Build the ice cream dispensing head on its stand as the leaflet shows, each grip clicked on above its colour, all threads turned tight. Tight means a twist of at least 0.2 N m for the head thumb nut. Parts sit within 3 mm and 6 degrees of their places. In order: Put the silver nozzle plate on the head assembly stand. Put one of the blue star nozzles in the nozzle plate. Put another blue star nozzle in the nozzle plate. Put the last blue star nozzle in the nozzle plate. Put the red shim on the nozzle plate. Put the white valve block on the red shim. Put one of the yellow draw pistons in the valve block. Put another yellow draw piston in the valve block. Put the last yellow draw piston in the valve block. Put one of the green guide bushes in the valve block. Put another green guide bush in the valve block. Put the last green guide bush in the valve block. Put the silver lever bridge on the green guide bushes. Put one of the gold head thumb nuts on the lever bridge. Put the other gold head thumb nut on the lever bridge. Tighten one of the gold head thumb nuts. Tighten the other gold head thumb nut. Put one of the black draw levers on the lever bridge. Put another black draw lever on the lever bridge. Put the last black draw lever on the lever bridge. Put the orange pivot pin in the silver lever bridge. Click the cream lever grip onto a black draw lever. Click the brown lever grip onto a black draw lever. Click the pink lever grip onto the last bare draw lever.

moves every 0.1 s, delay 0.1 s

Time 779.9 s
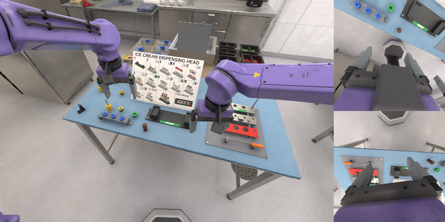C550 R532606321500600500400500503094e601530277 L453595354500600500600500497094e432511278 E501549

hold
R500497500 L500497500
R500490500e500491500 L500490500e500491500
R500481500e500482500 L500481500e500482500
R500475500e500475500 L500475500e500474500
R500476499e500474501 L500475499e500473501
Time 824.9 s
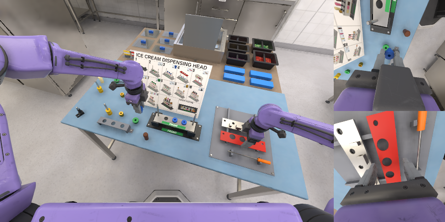C555 R594664325500600500469500405072e628570259 L468633351500600500470500405027e421531299 E500555

L560474509
L555489508
L548508507
L532534505e527527515
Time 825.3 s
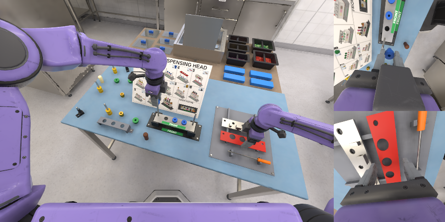C555 R594664325500600500469500405072e628570259 L488624354500600500470500405027e435532301 E500555

L516552503
L504562502
L499563501
L498554500
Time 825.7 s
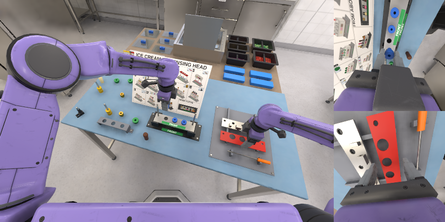C555 R594664325500600500469500405072e628570259 L497638355500600499470499405027e443541306 E500555

L498541499
L499524500
L499511500
hold
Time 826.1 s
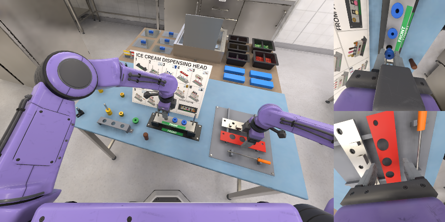C555 R594664325500600500469500405072e628570259 L496653355500600500470500405027e446549309 E500555

hold
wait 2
L499503500
L498507500
L498509500
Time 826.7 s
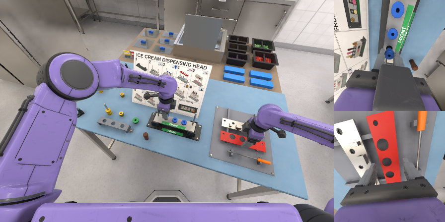C555 R594664325500600500469500405072e628570259 L496654355500600500470500405027e446550309 E500555

L499510500
L500512500
L500514499
L500514499
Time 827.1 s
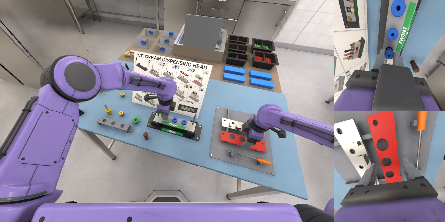C555 R594664325500600500469500405072e628570259 L496658355500600500470500405027e447552310 E500555

L499512499
L499508500
hold
hold
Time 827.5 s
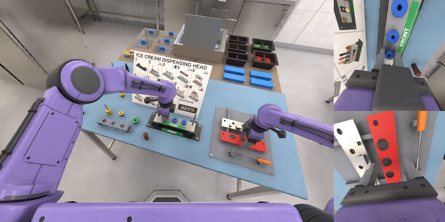C555 R594664325500600500469500405072e628570259 L496662355500600500470500405027e447555310 E500555

hold
hold
R500507500 L499501500500501501512
R500513500
R501516499
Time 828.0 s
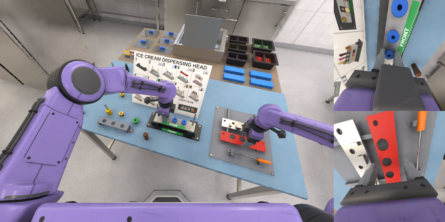C555 R594664325500600500469500405072e628570259 L496662355500600500470500405027e447555310 E500555

R500514500 L500500500500500500500
hold
R500504500
hold
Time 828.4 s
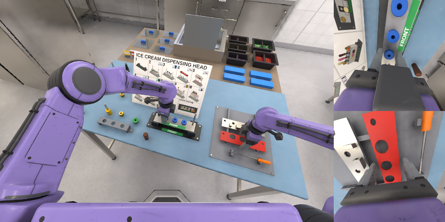C555 R594669324500600500469500405072e627570261 L496662355499600500469500405039e448555310 E500555

hold
R500500500500500500460
R500500500500500500460
R500500500500500500460
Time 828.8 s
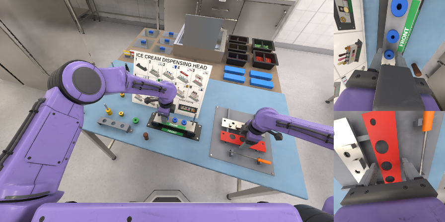C555 R594669324500600500469500405055e627570262 L496662355500600500469500405039e448555310 E500555

R500500500500500500490
R500500500500500500490
R500500500500500500490
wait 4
R499487500 L500488500
R499473500 L500474500
R496454501 L500455500e489472493
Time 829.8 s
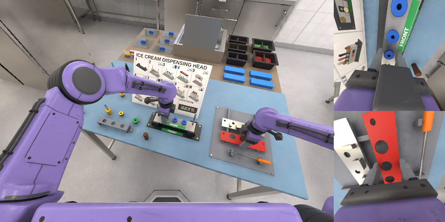C555 R594669324500600500469500405055e627570261 L496661355500600500469500405039e448554310 E500555

R492443501 L499443499e485468491
R482437504 L499435499e485464488
R472439506 L494435498
R460447511 L480445494
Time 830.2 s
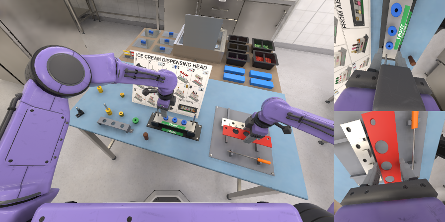C555 R592652325500600500469500405055e629569255 L496645355500600501469501405039e443544308 E500555

R450457513 L464460488
R442467516 L448478483
R436475516e474466547 L439492479
R434481517e468470550 L434500477
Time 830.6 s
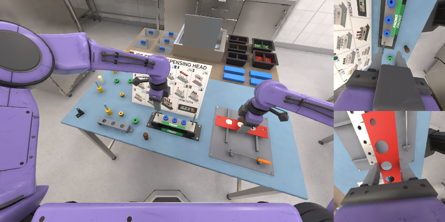C555 R577637329500600500469500405055e625560264 L486629352500600501469501405039e433532302 E500555

R433485517e463474549 L434503477
R434486518e459476547 L434503477
R434486518e456479544 L434504477
R433485519e453482541 L434504476
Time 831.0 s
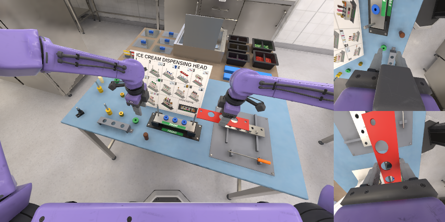C555 R556630335501600499469500405055e614550281 L465629345500600501469501405039e417527295 E500555

R433485518e450485538 L434504476
R433486518e447487535 L433504476
R434486518501499500500e446490531 L434504477e451506464
R435489518e445495528 L435504477
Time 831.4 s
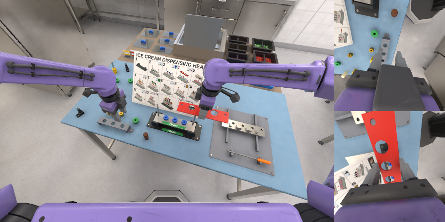C555 R534626341501600499469500405055e598544294 L444630337500600501469501405039e401525285 E500555

R438495517e447500524 L438504478
R448508514e455508521 L448504481
R462522511 L461503485499500500500
R478529507 L477502491
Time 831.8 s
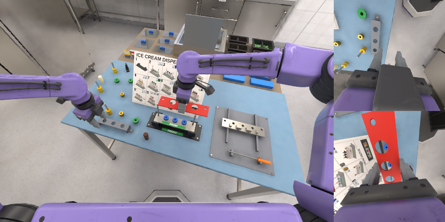C555 R513624347501600500470500405055e580544303 L424631330501600501469501405039e386528272 E500555

R491529505
R498520503
hold
hold
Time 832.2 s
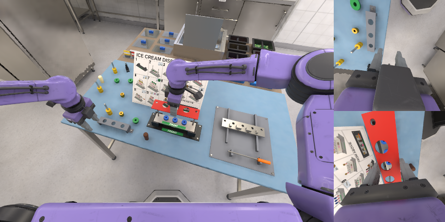C555 R507633349501600500470500405055e574548307 L418632328501600500469500405039e382530268 E500555

R500501499
hold
hold
R502502501500501501500
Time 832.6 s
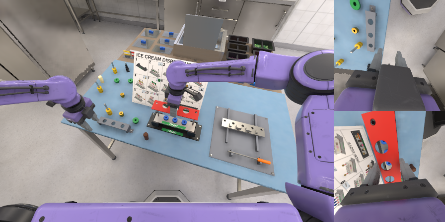C555 R507634349501600500470501405055e574549307 L417632328501600500469500405039e382530268 E500555

R502505502
R502507502
R501507502
R501508501
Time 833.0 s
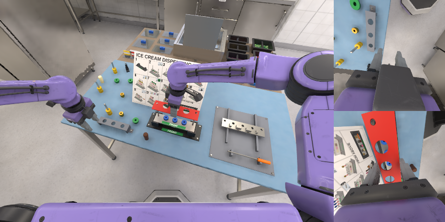C555 R508635349500600500469500405055e574549307 L417632328500600500469500405039e382530268 E500555

R500508500
hold
hold
hold
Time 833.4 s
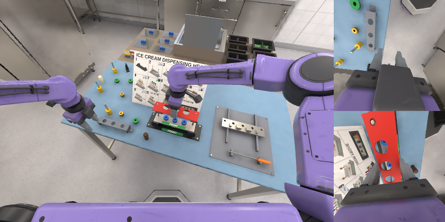C555 R508638349500600500469500405055e574551307 L417632328500600500469500405039e382530268 E500555

hold
R500511500
R500522500e499514504
R500534500499500500500
R500538500
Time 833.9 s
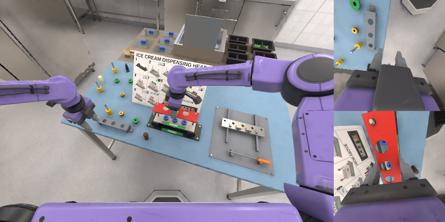C555 R508640349500600500469500405055e573552308 L417632328500600500469500405039e382530268 E500555

R500540500
R500540499
R500535499
R500528499e497518503
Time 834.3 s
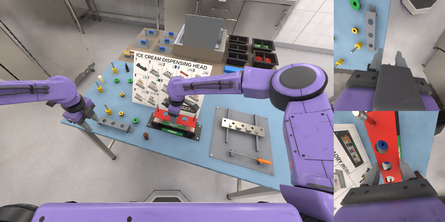C555 R508653349500600499469499405055e571559310 L417631328500600500469500405039e382530268 E500555

R500520499
R501514500
R500509500
hold
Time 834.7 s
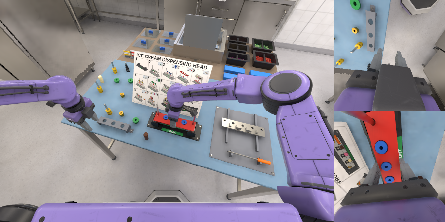C555 R508662349500600500469500405055e570564311 L417631328500600500469500405039e382530268 E500555

hold
hold
hold
R500503499499500501512
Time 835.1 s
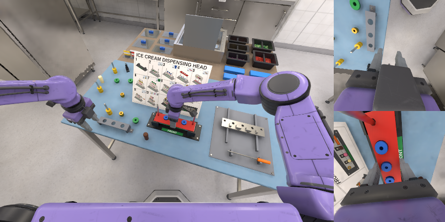C555 R508662350500600500469500405055e569565312 L417631328500600500469500405039e382530268 E500555

hold
hold
hold
hold
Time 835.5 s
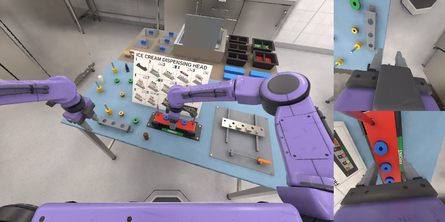C555 R508663349499600499469499405067e570565311 L417632328500600500469500405039e382530268 E500555

R500499500
hold
hold
hold
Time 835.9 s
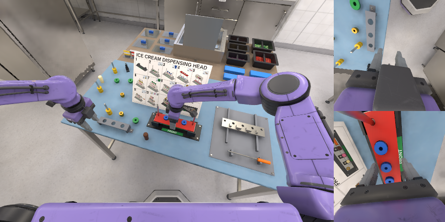C555 R508663349499600499469499405067e570565311 L417631328500600500469500405039e382530268 E500555

hold
R501486499 L500496507500503500500
R503472499 L500491515500508500500
R511454497e519471492 L501484528500514500500
R520445494e529466487 L501480536500519501500
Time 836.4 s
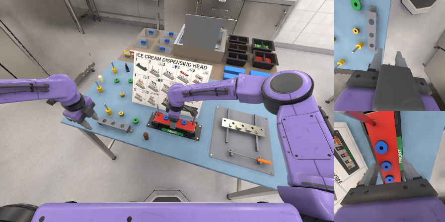C555 R508659349499600499469499405067e571563311 L417630330501600500466500406039e383530269 E500555

R534443490e540465481 L502475544500522501500
R545447487e547467475 L502474546500524501500
R553451484500500499500e551471470 L502472548500525500500
R555454483e552475465 L502473548501525500500
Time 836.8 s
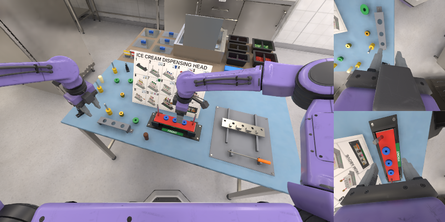C555 R517641346499600500469500405067e582552305 L418623343500600499445499416039e386532275 E500555

R556455483e551481462 L502472549501525500500
R556456483 L502473549501525500500
R556455483 L501473549500525500500
R556455483 L501473549500525500500
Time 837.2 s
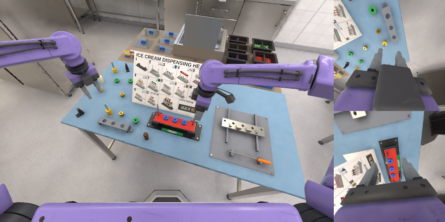C555 R535626341499600501469500405067e600544293 L418614360499600500423499436039e391534285 E500555

R557455483e540498453 L501474546501524500500
R556455483e537504453 L501476543501522500500
R556456483 L501481534501518500500
R556456483 L501486525501513500500
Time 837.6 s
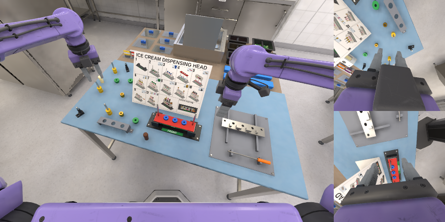C555 R554611335499600501469500405067e613543277 L419605375500600499408500460039e400538295 E500555

R556456483 L500492514
R554457484 L500496507501503500500
R545464486500499499500
R534473489
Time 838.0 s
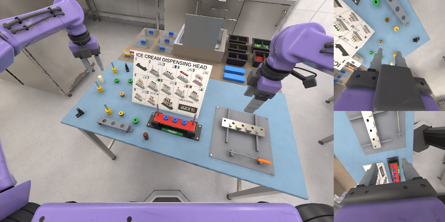C555 R572596330499600501469500405067e622546262 L419601382500600500404500471039e405541299 E500555

R521484494
hold
hold
hold
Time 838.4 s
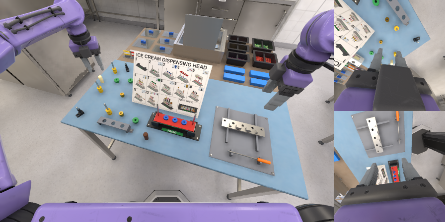C555 R581589327500600501470501405067e625549257 L419601382500600500404500471039e405541299 E500555

hold
hold
B501500503
B505500510
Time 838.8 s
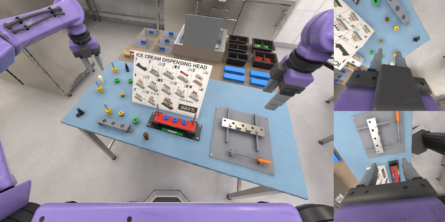C555 R581589327500600501470501405067e625549257 L419601382500600500404500471039e405541299 E500555

B512500521
L498501501 B519501534
B524501545
R497501504 B529501555
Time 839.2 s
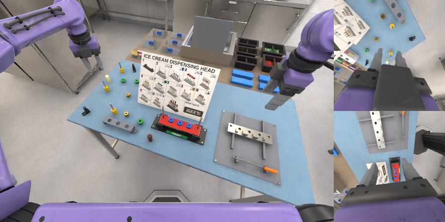C555 R581589327500600501470501405067e625549254 L419601382499600501404500471039e406541301 E500555

L497501500 B534502562
B538502571
B540503576
R498499501 B543503579
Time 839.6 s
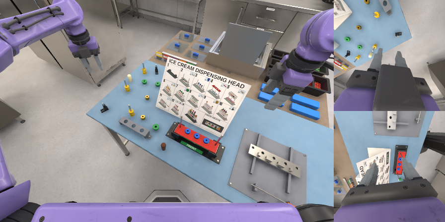C555 R581589327500600501470501405067e625548252 L418601382500600501404500471039e406541300 E500555

B544503582
B545503582
R499500500 B544504583
B543504580
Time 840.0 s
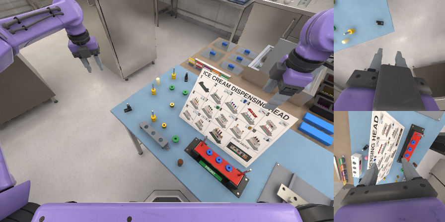C555 R581589327500600500470500405067e625548250 L418601382500600500404500471039e406541299 E500555

B540503574
L499500499 B537503566
B533502560
B528502552
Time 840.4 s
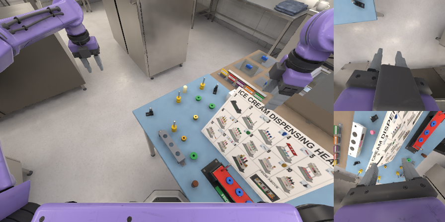C555 R581589327500600500470500405067e625548252 L419601382500600500404500471039e406541299 E500555

R501499498 B523501541
R501499497 L501499498 B517501532
B511501520
L503498499
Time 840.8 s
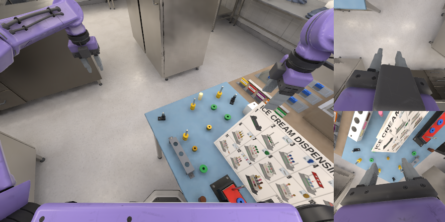C555 R581589327500600500470500405067e625548255 L419602382500600500404500471039e405541298 E500555

R502499497 B501501499
B499501490
B500501482
B500501474
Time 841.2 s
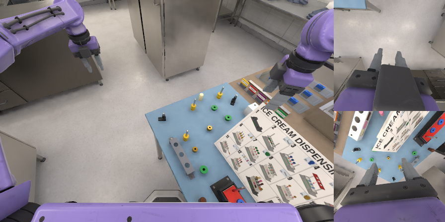C555 R581589327500600501470501405067e625548258 L419601382500600501404500471039e404541299 E500555

R501501500 L501501501 B500501467
B500501459
L502499500 B500501452
R502499499500501500500 B500501445
